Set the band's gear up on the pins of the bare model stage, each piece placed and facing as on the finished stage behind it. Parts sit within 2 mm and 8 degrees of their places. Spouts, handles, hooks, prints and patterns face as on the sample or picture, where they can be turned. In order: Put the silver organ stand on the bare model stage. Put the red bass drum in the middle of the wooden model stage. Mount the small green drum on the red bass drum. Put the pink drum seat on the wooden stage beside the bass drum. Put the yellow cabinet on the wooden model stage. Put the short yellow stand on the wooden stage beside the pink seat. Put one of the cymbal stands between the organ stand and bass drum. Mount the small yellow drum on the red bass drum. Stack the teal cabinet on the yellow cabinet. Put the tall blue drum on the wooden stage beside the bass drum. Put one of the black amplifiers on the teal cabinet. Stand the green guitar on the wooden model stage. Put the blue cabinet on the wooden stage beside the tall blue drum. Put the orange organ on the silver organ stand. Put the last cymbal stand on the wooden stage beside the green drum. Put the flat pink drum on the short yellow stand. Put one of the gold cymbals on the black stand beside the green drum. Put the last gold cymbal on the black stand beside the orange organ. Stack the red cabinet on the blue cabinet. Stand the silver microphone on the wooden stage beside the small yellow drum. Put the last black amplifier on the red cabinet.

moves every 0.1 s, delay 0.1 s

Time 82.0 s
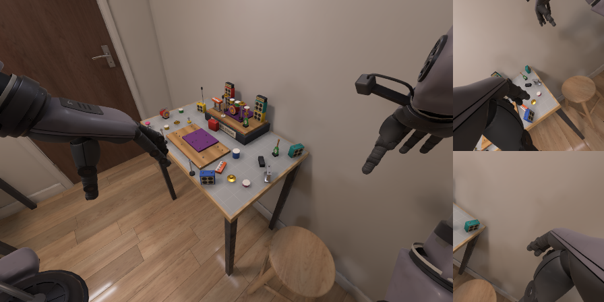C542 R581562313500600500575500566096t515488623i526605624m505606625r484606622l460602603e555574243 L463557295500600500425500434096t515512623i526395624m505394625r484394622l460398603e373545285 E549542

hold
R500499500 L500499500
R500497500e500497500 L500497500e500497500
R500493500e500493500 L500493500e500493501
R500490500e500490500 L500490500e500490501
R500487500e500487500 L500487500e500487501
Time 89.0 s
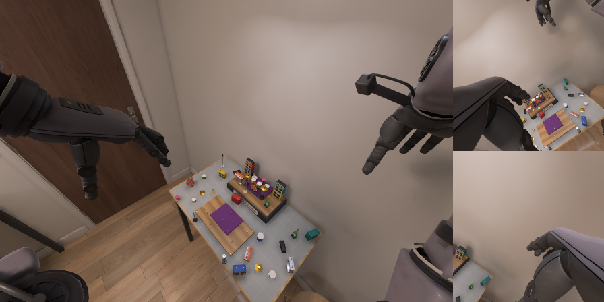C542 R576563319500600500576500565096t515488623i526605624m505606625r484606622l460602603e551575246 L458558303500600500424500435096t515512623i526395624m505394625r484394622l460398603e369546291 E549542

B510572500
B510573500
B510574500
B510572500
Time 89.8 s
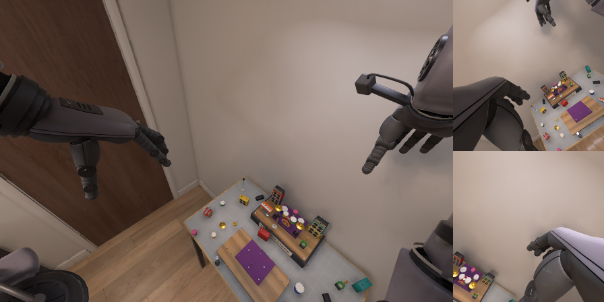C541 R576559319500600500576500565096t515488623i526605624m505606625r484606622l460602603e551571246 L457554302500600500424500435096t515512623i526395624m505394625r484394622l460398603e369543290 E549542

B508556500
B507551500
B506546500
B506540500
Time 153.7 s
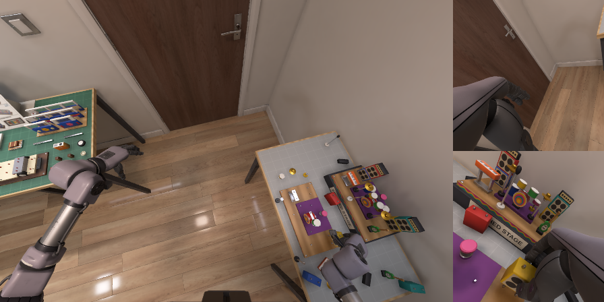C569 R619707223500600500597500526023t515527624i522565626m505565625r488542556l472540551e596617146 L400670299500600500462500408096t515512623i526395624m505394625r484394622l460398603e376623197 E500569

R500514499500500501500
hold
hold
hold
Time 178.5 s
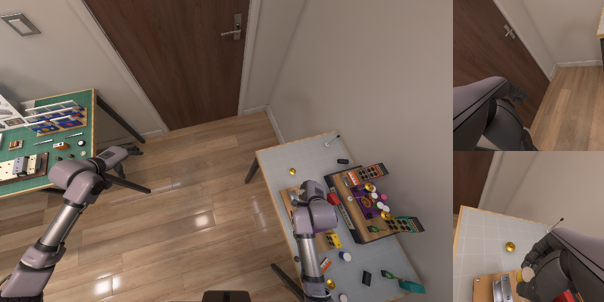C569 R584696271499600500545500589019t515528625i522562626m505562625r488542556l472540551e565646167 L400670299500600500462500408096t515512623i526395624m505394625r484394622l460398603e376623197 E500569

R519489461500509500500
R516497467500507500500
R510510478499505499500
R506521489
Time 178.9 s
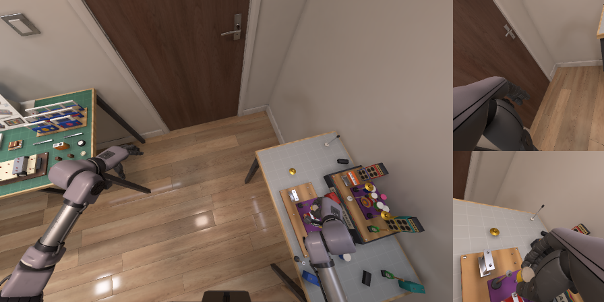C569 R592691254499600501556500583019t515528625i522562626m505562625r488542556l472540551e579633152 L400670299500600500462500408096t515512623i526395624m505394625r484394622l460398603e376623197 E500569

R501525497500501500500
R500522499
R500513500
hold
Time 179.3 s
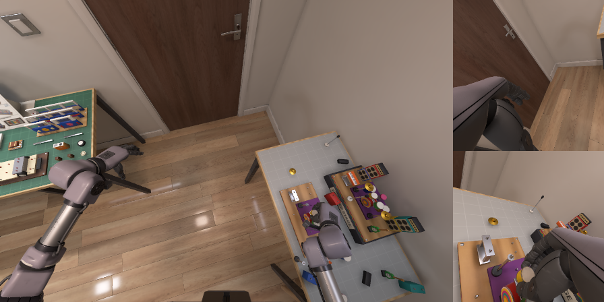C569 R593700251500600500558500582019t515528625i522562626m505562625r488542556l472540551e576633151 L400670299500600500462500408096t515512623i526395624m505394625r484394622l460398603e376623197 E500569

hold
hold
hold
R500502500
R500505500
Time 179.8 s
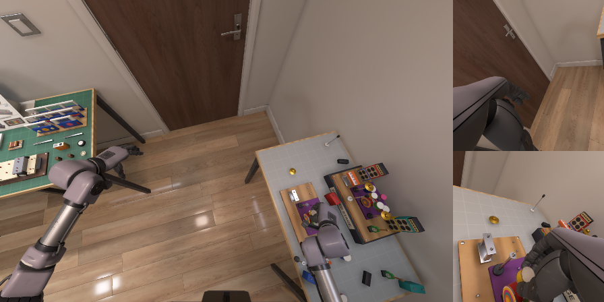C569 R593701251500600500558500582019t515528625i522562626m505562625r488542556l472540551e576633151 L400670299500600500462500408096t515512623i526395624m505394625r484394622l460398603e376623197 E500569

R499506501
R500505500
R500503500
R500503500
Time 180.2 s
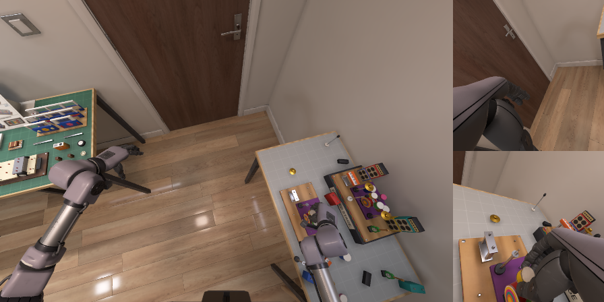C569 R593703251500600500558500582019t515528625i522562626m505562625r488542556l472540551e575634152 L400670299500600500462500408096t515512623i526395624m505394625r484394622l460398603e376623197 E500569

hold
hold
hold
Rt501509498i500495499m500497499
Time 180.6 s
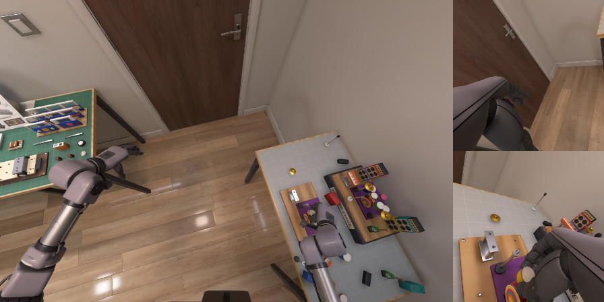C569 R593704251500600500558500582019t515528625i522562626m505562625r488542556l472540551e574634152 L400670299500600500462500408096t515512623i526395624m505394625r484394622l460398603e376623197 E500569

Rt500502500i500499500m500499500
Rt500499500i500501500m500501500
hold
Rt500499500i500501500m500501500
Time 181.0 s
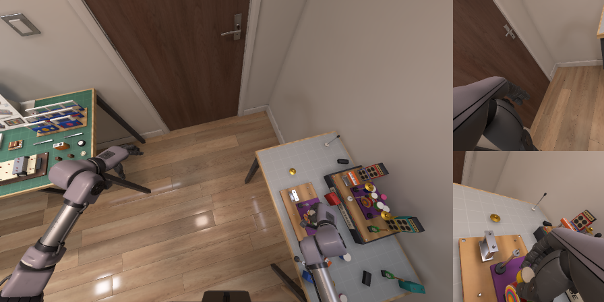C569 R593704251500600500558500582022t515526625i522564626m505563625r488542556l472540551e574634152 L400670299500600500462500408096t515512623i526395624m505394625r484394622l460398603e376623197 E500569

Rm500501500
Rt500496500i500504500m500504500
Rt500494499i501508499m500508499r500499504l500499503
Rt500493500i501510500m500509500r500498506l500498505
R500498500t500502500i500500499m500500501r500498506l501498505
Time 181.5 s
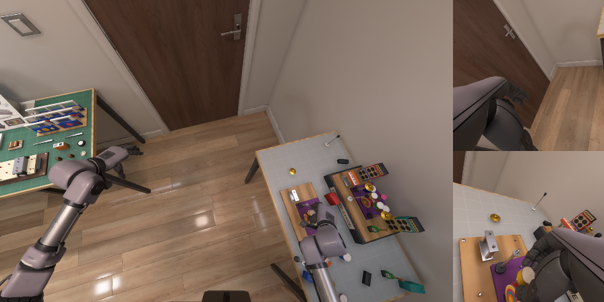C569 R593704251500600500558500582033t515522624i523570626m505570625r488541558l473539553e574634152 L400670299500600500462500408096t515512623i526395624m505394625r484394622l460398603e376623197 E500569

R500490500t500501500i500500499m500500501r500499505l500499505
R500481500t500498500i500503500m500503500r500500504
R501477500t500495499i501506500m500506499
R500478500t500496500l500500501
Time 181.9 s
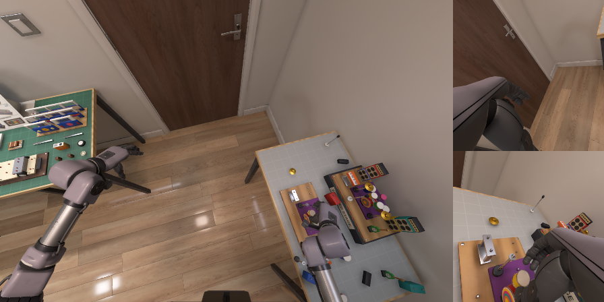C569 R593699251500600500558500582038t515520625i523573625m505573626r489540565l473537559e576633151 L400670299500600500462500408096t515512623i526395624m505394625r484394622l460398603e376623197 E500569

R500487500
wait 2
R500500500
B499500499
B492497492
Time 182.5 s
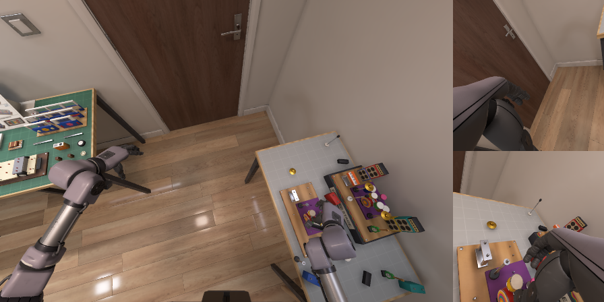C569 R593694251500600500558500582044t514517625i523576625m505576625r489540566l473537559e579631150 L400670299500600500462500408096t515512623i526395624m505394625r484394622l460398603e376623197 E500569

B479493479
B464489465
B452486454
B446485449
